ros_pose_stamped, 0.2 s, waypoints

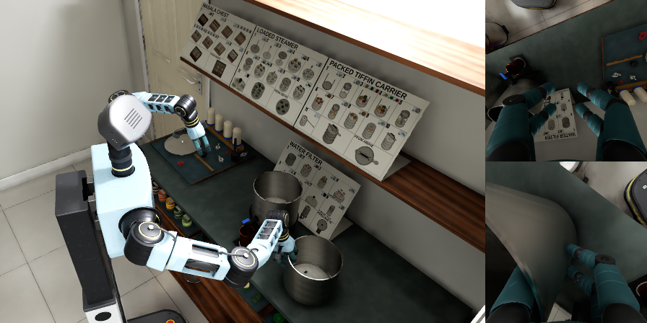R 582 -160 105, 22 -16 -96, -78 56 -27, 0, tips 18 -7 130, 19 6 130, -19 7 130, -19 -6 131. L 382 309 358, 30 1 -95, -1 100 0, 30, tips 18 24 131, 19 -23 131, -19 -23 131, -19 23 132. Base. Camera 56 -949 1317, 29 73 -62, 94 -34 5
right_pose: {position: {x: 0.5821, y: -0.1596, z: 0.1055}, orientation: {x: -0.453, y: 0.881, z: -0.121, w: 0.061}}
right_gripper: {position: 0.0000}
right_thumb: {thumb_x: 0.0180, thumb_y: -0.0066, thumb_z: 0.1302}
right_index: {index_x: 0.0186, index_y: 0.0061, index_z: 0.1302}
right_middle: {middle_x: -0.0186, middle_y: 0.0066, middle_z: 0.1300}
right_ring: {ring_x: -0.0186, ring_y: -0.0065, ring_z: 0.1306}
left_pose: {position: {x: 0.3818, y: 0.3094, z: 0.3582}, orientation: {x: -0.003, y: 0.988, z: 0.003, w: 0.152}}
left_gripper: {position: 0.0304}
left_thumb: {thumb_x: 0.0184, thumb_y: 0.0235, thumb_z: 0.1310}
left_index: {index_x: 0.0186, index_y: -0.0231, index_z: 0.1312}
left_middle: {middle_x: -0.0186, middle_y: -0.0231, middle_z: 0.1309}
left_ring: {ring_x: -0.0186, ring_y: 0.0230, ring_z: 0.1316}
base: {forward: 0.0000, left: 0.0000, turn_left: 0.000}

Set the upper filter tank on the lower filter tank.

right_pose: {position: {x: 0.5817, y: -0.1595, z: 0.1071}, orientation: {x: -0.450, y: 0.882, z: -0.129, w: 0.061}}
right_gripper: {position: 0.0007}
right_thumb: {thumb_x: 0.0185, thumb_y: 0.0215, thumb_z: 0.1099}
right_index: {index_x: 0.0186, index_y: -0.0325, index_z: 0.0975}
right_middle: {middle_x: -0.0186, middle_y: -0.0319, middle_z: 0.0973}
right_ring: {ring_x: -0.0186, ring_y: 0.0324, ring_z: 0.0968}
left_pose: {position: {x: 0.3817, y: 0.3097, z: 0.3581}, orientation: {x: 0.000, y: 0.989, z: 0.002, w: 0.150}}
left_gripper: {position: 0.0303}
left_thumb: {thumb_x: 0.0184, thumb_y: 0.0242, thumb_z: 0.1306}
left_index: {index_x: 0.0186, index_y: -0.0232, index_z: 0.1312}
left_middle: {middle_x: -0.0186, middle_y: -0.0234, middle_z: 0.1310}
left_ring: {ring_x: -0.0186, ring_y: 0.0234, ring_z: 0.1314}
base: {forward: 0.0002, left: 0.0001, turn_left: 0.000}
